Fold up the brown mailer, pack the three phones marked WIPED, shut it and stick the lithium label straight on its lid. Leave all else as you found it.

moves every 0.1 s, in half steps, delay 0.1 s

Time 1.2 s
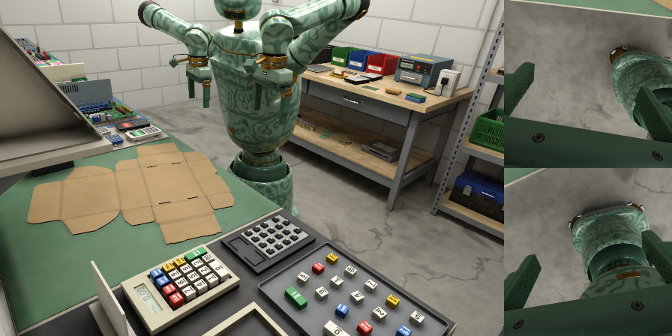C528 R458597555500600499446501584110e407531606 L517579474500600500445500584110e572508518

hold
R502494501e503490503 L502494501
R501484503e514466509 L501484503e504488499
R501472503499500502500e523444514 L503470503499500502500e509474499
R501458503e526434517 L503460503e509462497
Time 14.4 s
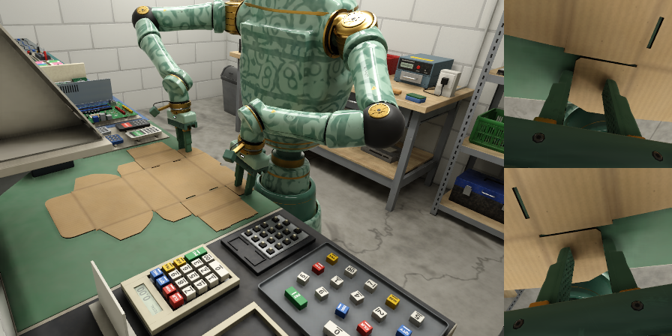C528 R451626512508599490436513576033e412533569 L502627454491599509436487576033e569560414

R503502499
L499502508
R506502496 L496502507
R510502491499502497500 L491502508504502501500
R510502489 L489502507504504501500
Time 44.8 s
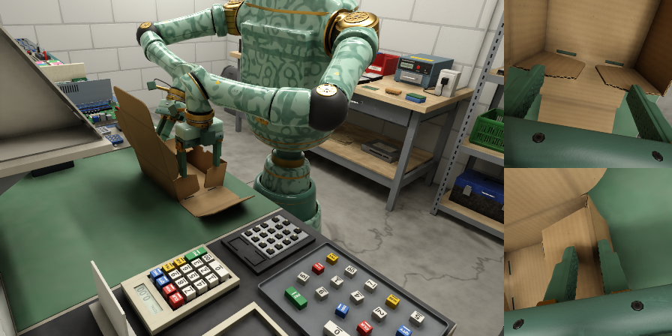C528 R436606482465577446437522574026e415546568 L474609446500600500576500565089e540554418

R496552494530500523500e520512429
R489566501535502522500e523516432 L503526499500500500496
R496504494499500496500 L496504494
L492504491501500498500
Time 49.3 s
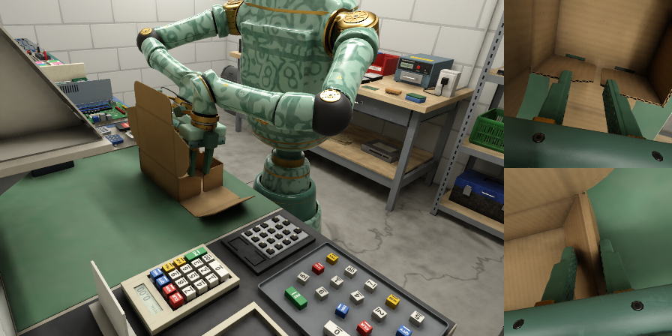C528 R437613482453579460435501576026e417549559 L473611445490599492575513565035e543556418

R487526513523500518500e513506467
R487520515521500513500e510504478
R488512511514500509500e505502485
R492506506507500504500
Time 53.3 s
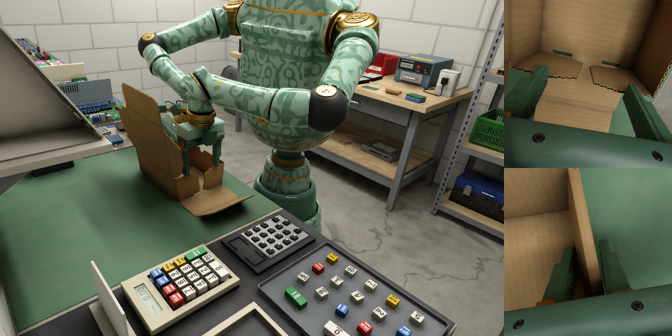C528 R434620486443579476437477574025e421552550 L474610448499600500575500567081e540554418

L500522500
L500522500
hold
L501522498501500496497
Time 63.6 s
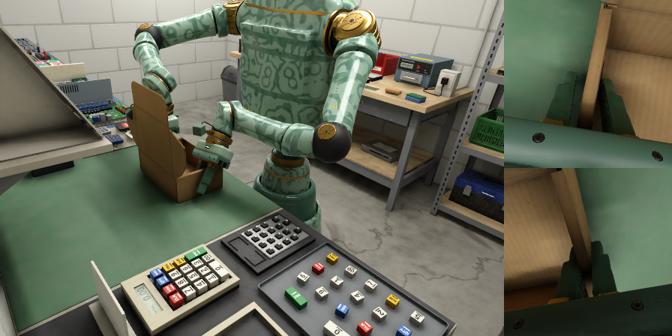C528 R440618488500600500435500576009e418546554 L471623442466578448436521574026e549576429

L504526495
hold
hold
hold
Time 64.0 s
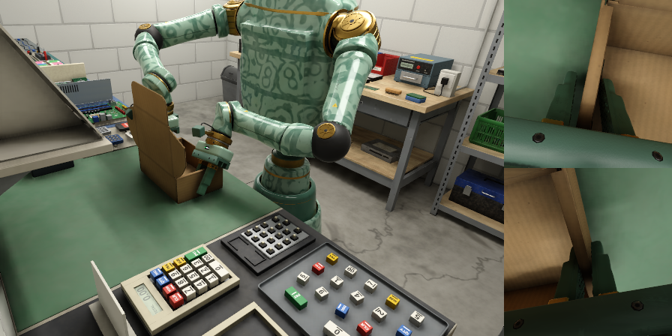C528 R440618488500600500435500576009e418546554 L472623442467579449436521574026e548576428

L501498498501500503508
R499506504501500503521 L497476503507500504500
L494452506511498506500
R499496504 L496440511516498501500
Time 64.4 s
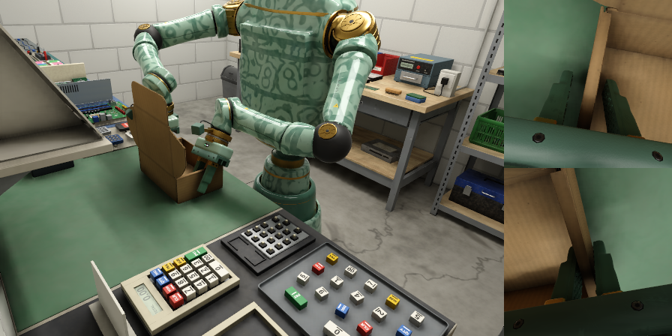C528 R440619488500600500435499576028e417546554 L471620443467582453436517575034e549575427

R497454503 L502424511531496489500e487460477
R493418508500500500540 L513412513543502479506
R475420530496498505500 L521418507530526474500
R456448557492498510500 L527436501511554479500
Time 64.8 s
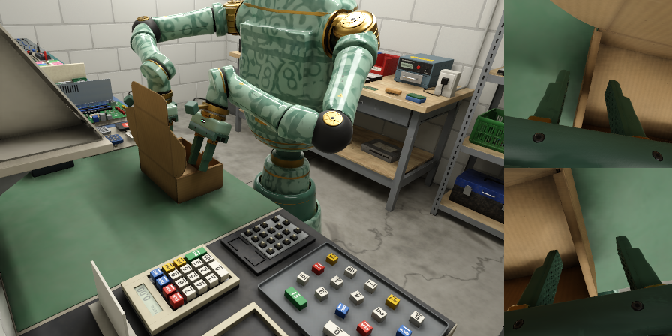C528 R439610489499600500435499576060e416540556 L472606445473592471436506576040e547567423

R444480578490498511500 L531446496502568482500
R443502586487498513500 L532450494499570483500e522468478
R444514591487498515500 L529448489499570483500e515468482
R449518590487496515500 L524448485500568481500e508466484
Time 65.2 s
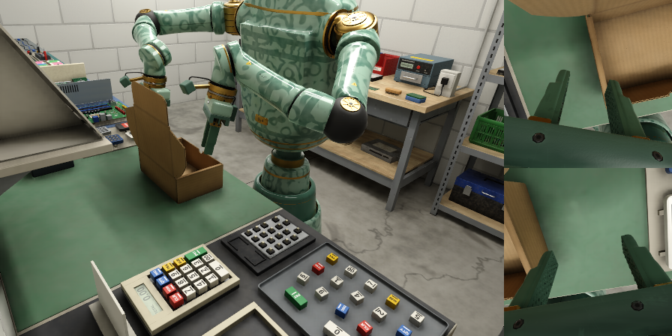C528 R427604506489599491434500575070e412537576 L479592444479597488483509598040e551559416

R450522591487496513500 L519446481500568481500e501462485
R450522593487498513500 L516446478499570483500e496462488
R452522593490500511500 L513448475499570483500e491462490
R456520587493500508500 L509448473499568483500e486454491
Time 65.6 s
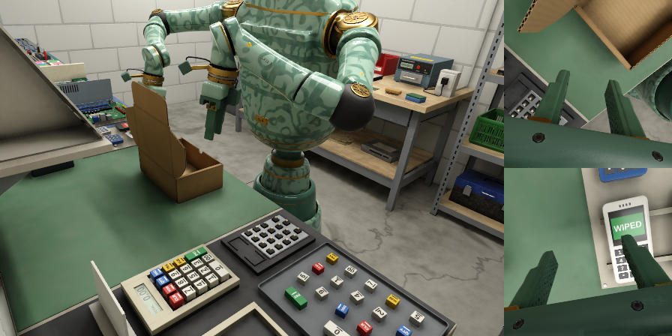C528 R417608524481597482433500574070e417538603 L482582440486599496528508596040e552551413

R471512556 L508448471500568481500e487438489
L507452473499564483500e489430488
L504470482499540489500e496456492
Le499482497
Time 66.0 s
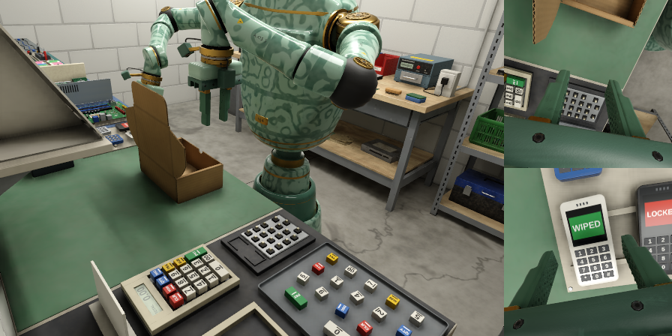C528 R411611536477595479432500574070e423536616 L484570433499600500574500567040e549539411

L500498500500502500500
hold
hold
hold
hold
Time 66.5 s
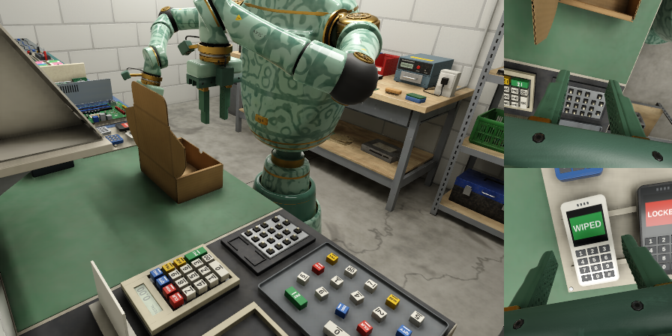C528 R411611536477595479433500574070e423536616 L484569433500600500576500565040e549537411

L502500501
R502500501
L502500501
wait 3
R497524501
R495548503500502500500
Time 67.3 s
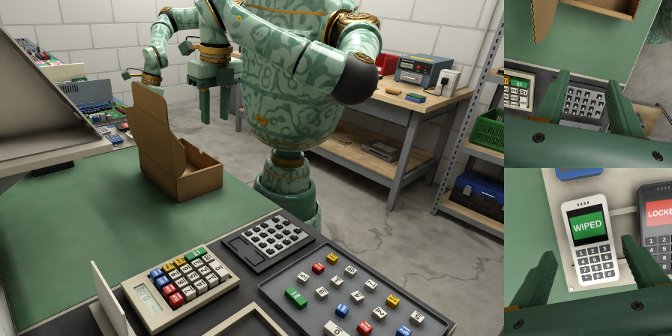C528 R411611536477595479433500574070e423536616 L484569433500600500576500565040e549537411

R496552501
R498540499
R502524501
R501512503
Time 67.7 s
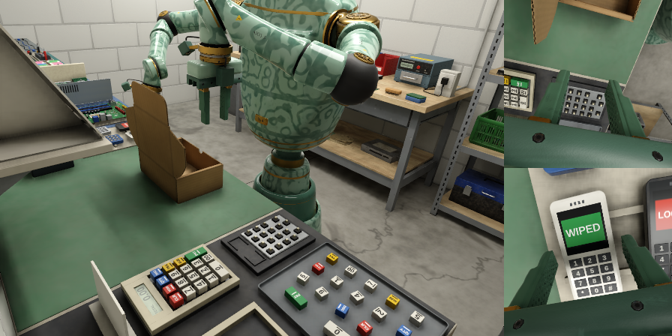C528 R410620536477595480433500574070e422540613 L484570433500600500576500565040e549537411

hold
R500500500
R500500500500500500483
hold
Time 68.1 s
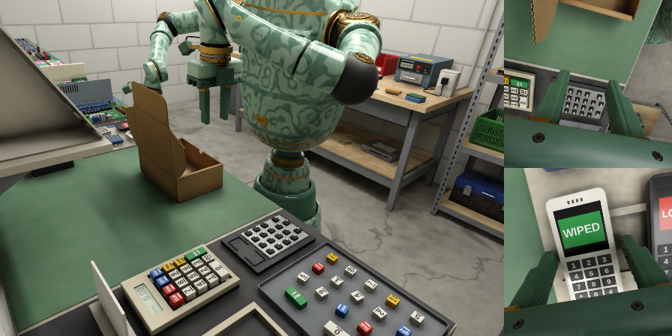C528 R410623536477595480433500574070e422541613 L484569433500600500576500565040e549537411

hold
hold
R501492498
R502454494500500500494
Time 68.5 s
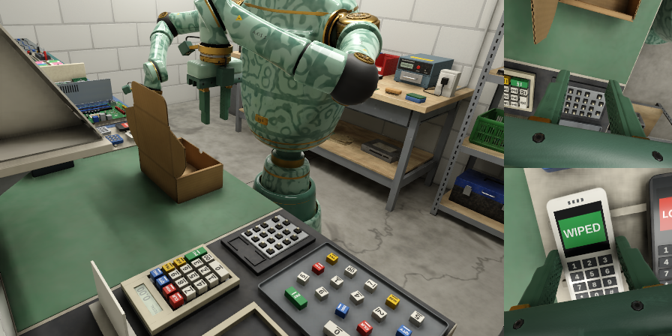C528 R410623536477595480433500574058e422541613 L484570433500600500576500565040e549537411

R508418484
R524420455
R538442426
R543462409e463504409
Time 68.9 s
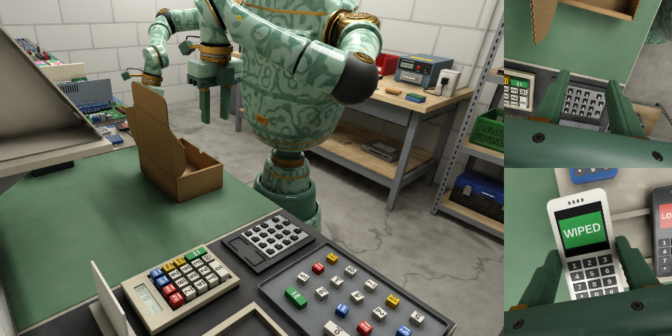C528 R412610531477595479433500574058e421538612 L484569433500600500576500565040e549537411

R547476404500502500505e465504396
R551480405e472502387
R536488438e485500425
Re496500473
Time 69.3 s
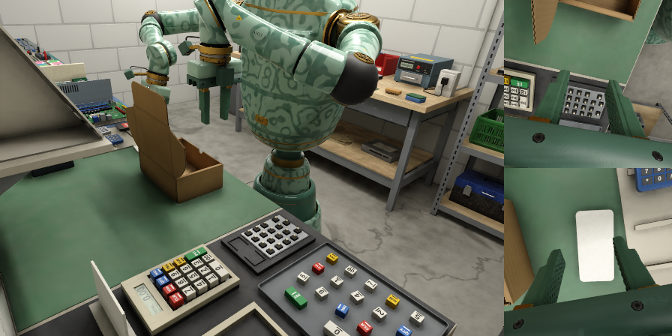C528 R423603509477595480434500575053e414538590 L484570433500600500576500565040e549537411

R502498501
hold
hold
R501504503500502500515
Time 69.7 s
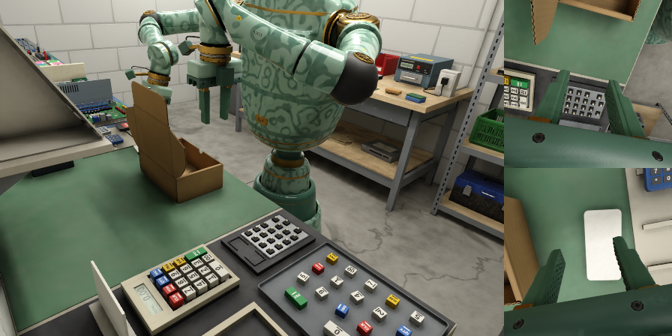C528 R424603508477595480434500575053e413538587 L484569433500600500576500565040e549537411

R501528517500514500500
R499554529500528500500
R497574527499526502500
R501582517499516502500
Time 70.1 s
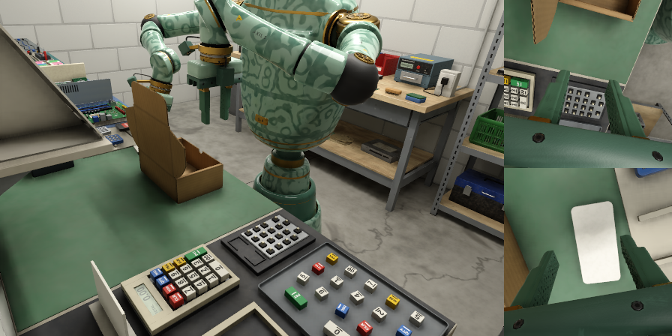C528 R424611512475595483445500583068e414541588 L484569433500600500576500565040e549537411

R501568509
R501544503
R502524501500500500500
R502514501
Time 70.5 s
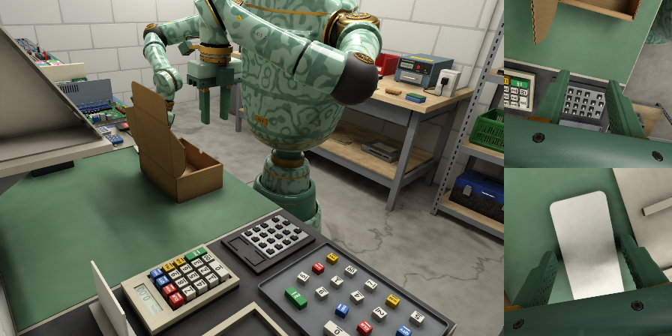C528 R424624514474595484449500586068e416549587 L484569433500600500576500565040e549537411

hold
hold
R502498501500500500482
hold
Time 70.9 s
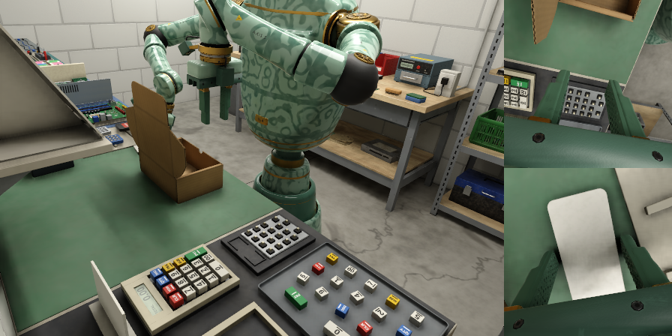C528 R424626513474595484449500586068e416550587 L484569433500600500576500565040e549537411

hold
hold
R500492500
R500456500
R501418498500500500490
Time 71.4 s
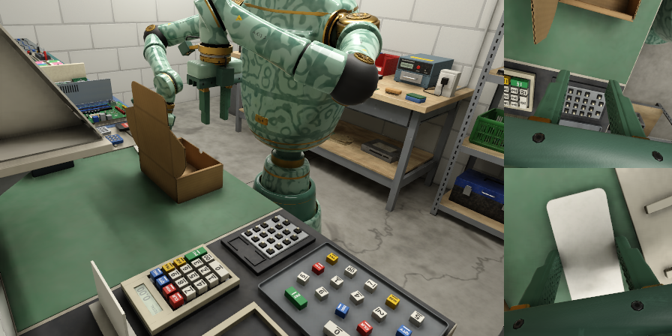C528 R424625513474595484449500586058e416549587 L484570433500600500576500565040e549537411

R505400491500496500500e487446500
R511404479500492500500
R524428453500490500500
R539456429500490500500
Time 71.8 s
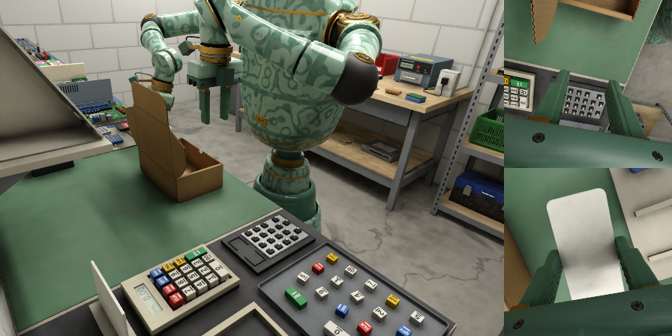C528 R425606511474595483446500584058e414540587 L484569433500600500576500565040e549537411

R548480415500492500500
R553494412500490500500
R558500416499490502500
R561500419497490501500
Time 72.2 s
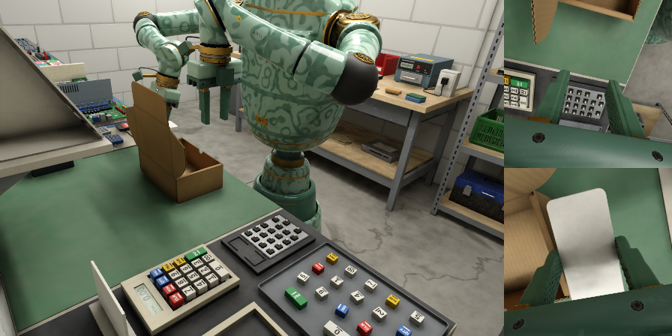C528 R434601494475595482440500580057e413538567 L484570433500600500576500565040e549537411

R564502422498492499500
R566504423498494499500
R566504423500496500500
R562502428
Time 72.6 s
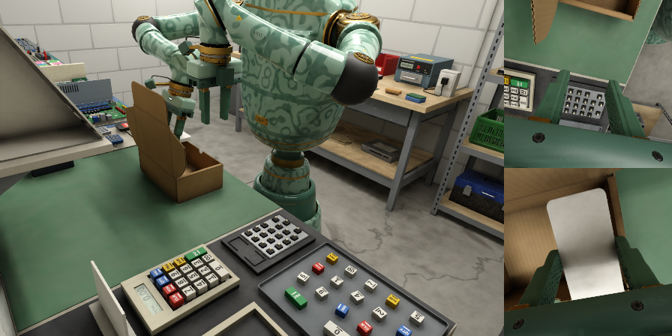C528 R448602477476595481436500577057e419540546 L484570433500600500576500565040e549537411

R540500456
hold
hold
R499498502498500499500
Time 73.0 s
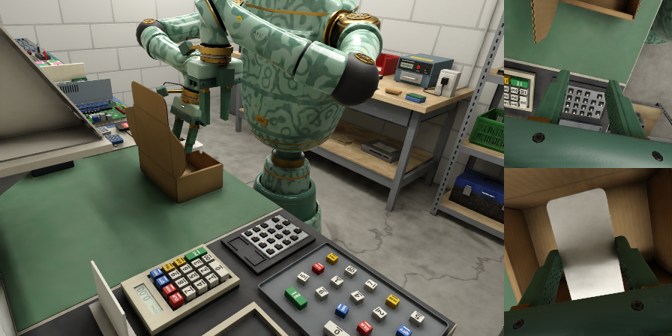C528 R457602467476595481435499576057e425540534 L484570433500600500576500565040e549537411

R500498500
R498500499
R491504495
R487514489
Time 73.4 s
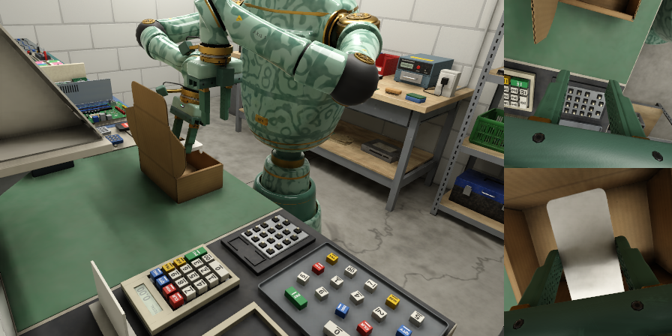C528 R456602467477595480435500576057e425540535 L484570433500600500576500565040e549537411

R492542493
R498570499
R502584501
R502580501
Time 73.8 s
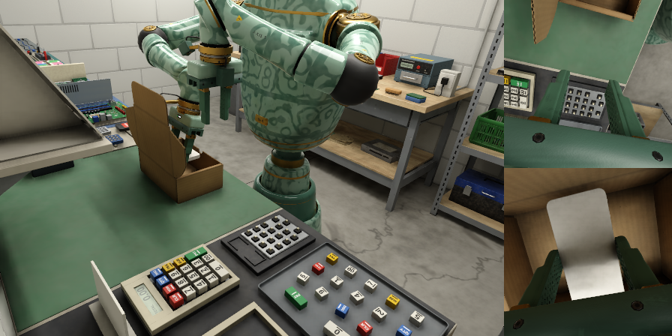C528 R454611465477595480435500576057e427546535 L484570433500600500576500565040e549537411

R501556503
R501528503
R502510501
R502504501499498502517
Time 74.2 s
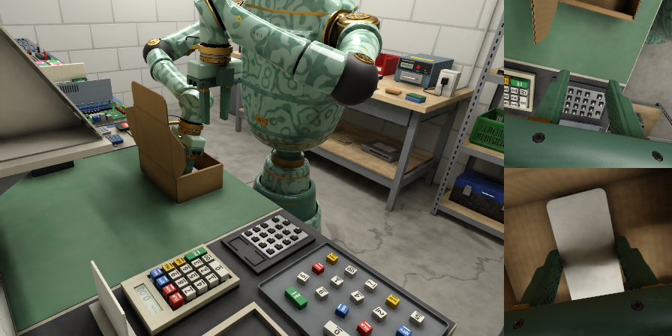C528 R454624465477595480435500576057e429555536 L484570433500600500576500565040e549537411

hold
R499498502500500500500
R499498502
hold
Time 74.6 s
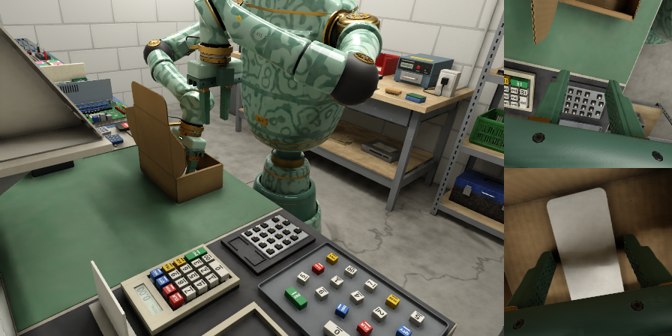C528 R454625465476595480435500576074e429555536 L484570433500600500576500565040e549537411

hold
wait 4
R501456503
R500412506
R492398516
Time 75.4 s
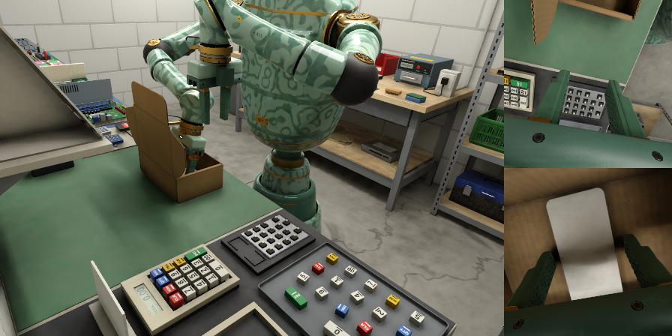C528 R454621466476595480435500576074e428553536 L484570433500600500576500565040e549537411

R479412531500500500496
R459440552
R443470569501502498500
R433490579
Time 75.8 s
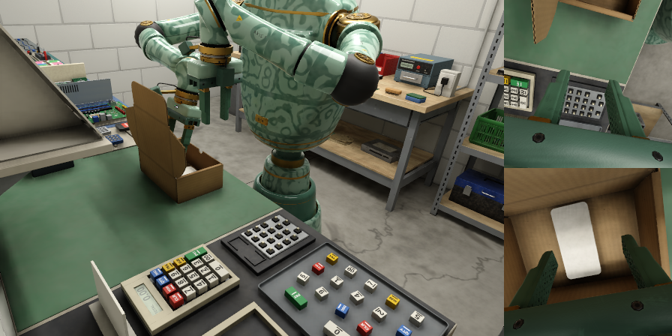C528 R450603472476595479435500576070e421541542 L484570433500600501576500565040e549537411

R431498580502502501500
R432502583502502501500
R433502581
R433502579500502500500
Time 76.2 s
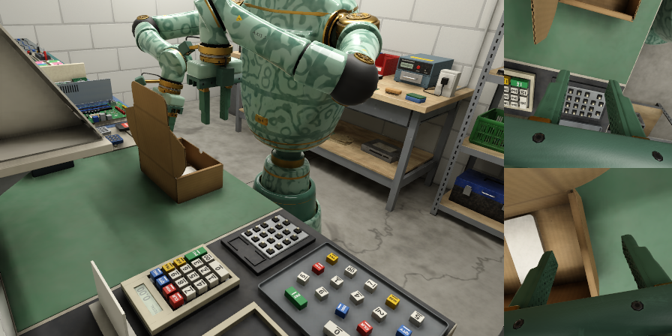C528 R435602489476595480436500576070e414540564 L484570433500600501576500565040e549537411

R433502579
R432502576502502501500
R426504570
R416510554500502500500
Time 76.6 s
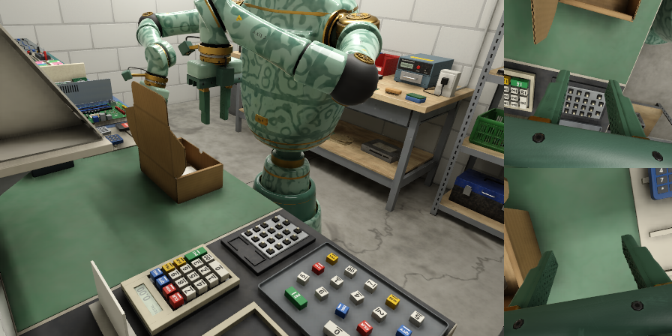C528 R420603506476595480436500577070e413539586 L484569433500600500576500565040e549537411

R406516534
R400520515500502500500
R400520502
R398520495
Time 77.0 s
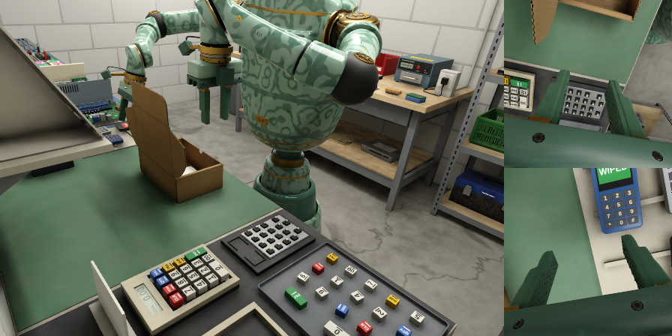C528 R401606514476595480437500578070e415539596 L484569433500600500576500565040e549537411

R405520493
R442512495499502502500
R480504497
hold
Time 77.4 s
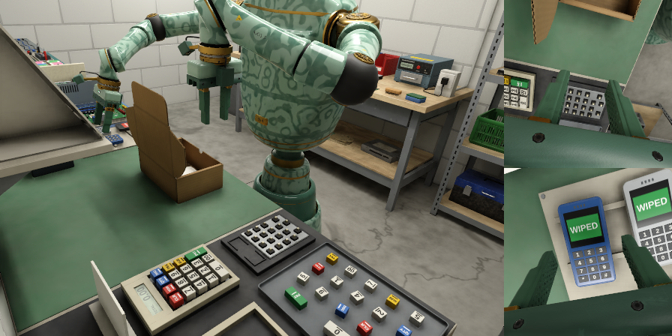C528 R382610514476595481438500578070e415541593 L484570433500600500576500565040e549537411

hold
hold
hold
hold
R503498499
